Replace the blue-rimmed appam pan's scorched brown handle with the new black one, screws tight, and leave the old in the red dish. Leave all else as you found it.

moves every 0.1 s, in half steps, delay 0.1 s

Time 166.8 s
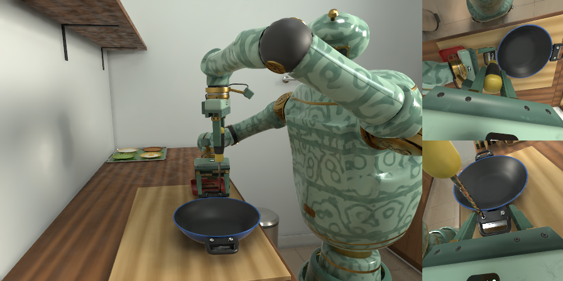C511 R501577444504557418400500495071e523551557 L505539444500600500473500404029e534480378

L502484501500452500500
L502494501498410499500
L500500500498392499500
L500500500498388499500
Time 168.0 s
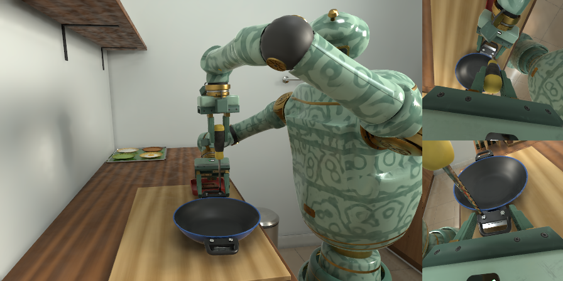C511 R501577444504557418400500495071e523551557 L505538444500600500594500534029e535479378

L503498499498386499500
L500498500498386499500
L500500500499388497500
L502500501499388497500
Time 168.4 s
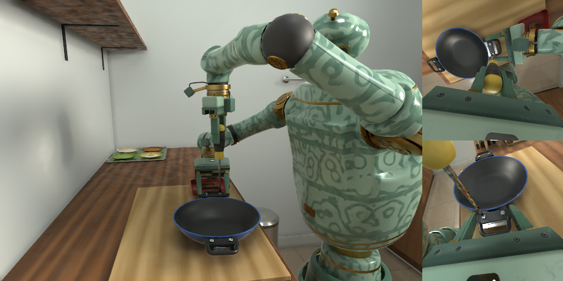C511 R501577444504557418400500495071e523551557 L505538444500600500535500594029e535478378

L503500499498386499500
L503500499498386499500
L502500501499388497500
L502500501499388497500
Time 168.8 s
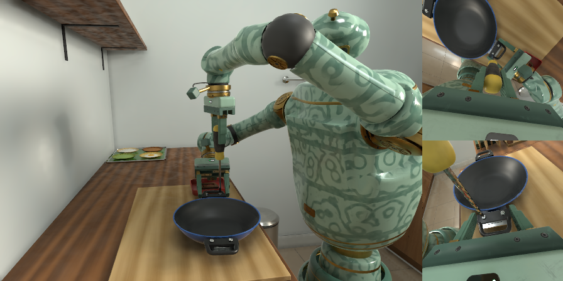C511 R501577444504557418400500495071e523551557 L505538444500600500451500587029e535478378

L500498500498388499500
L500498500498394499500
L502506501499436497500
L502512501501486498500
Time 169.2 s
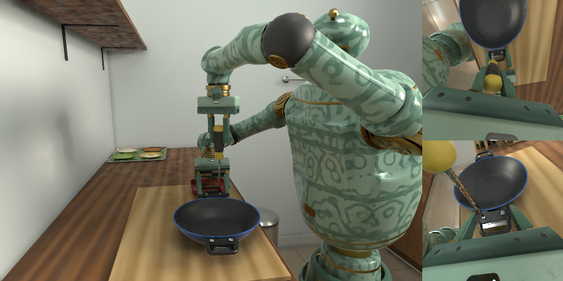C511 R501577444504557418400500495071e523551557 L505538444500600500404500526029e536478378

L501508498500544500500
L503502499502590501500
L502502501502610501500
L500502500501614503500
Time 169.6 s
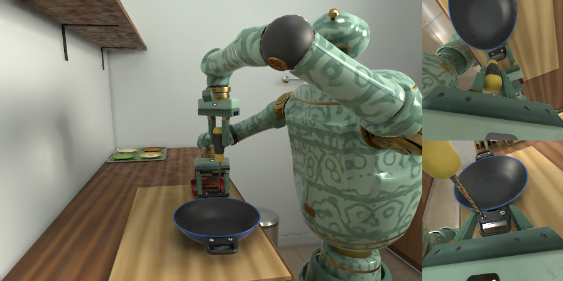C511 R501577444504557418400500495071e523551557 L505539444500600500422500563029e535479378

L500502500502616501500
L500502500502614501500
L502502501501614503500
L503502499501616503500
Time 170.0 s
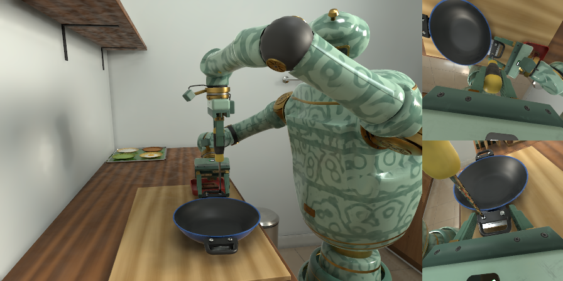C511 R501577444504557418400500495071e523551557 L505539444500600500497500600029e535479378

L501502498502616501500
L501502498502616501500
L500502500501616503500
L500502500501616503500
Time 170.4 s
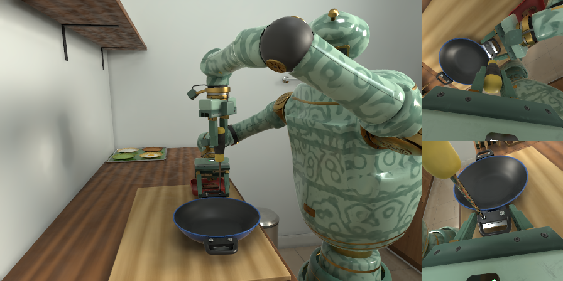C511 R501577444504557418400500495071e523551557 L505539444500600500575500566029e535479378

L500502500501616503500
L501502498501614503500
L501502498501614503500
L500502500501616503500
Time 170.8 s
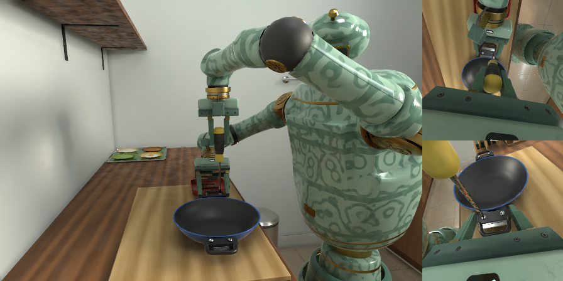C511 R501577444504557418400500495071e523551557 L505539444500600500599500486029e535480378

L500502500501614503500
L500502500501614503500
L501502498501616503500
L501502498501616503500
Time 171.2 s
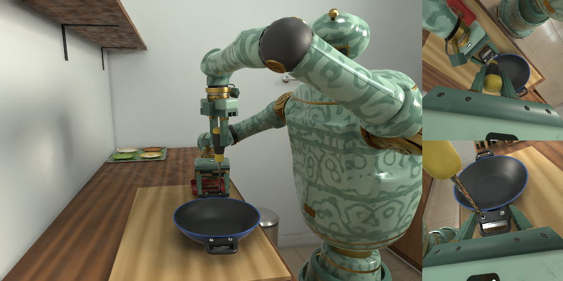C511 R501577444504557418400500495071e523551557 L505539444500600500553500415029e535480378

L500502500501614503500
L500502500501608503500
L500502500501568503500
hold
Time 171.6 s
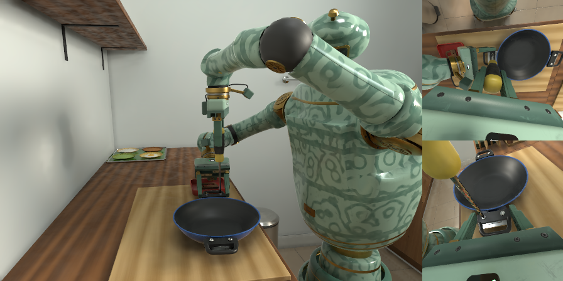C511 R501577444504557418400500495071e523551557 L505540444500600500477500403029e535480378

L500502500500504500500
hold
hold
L500492500
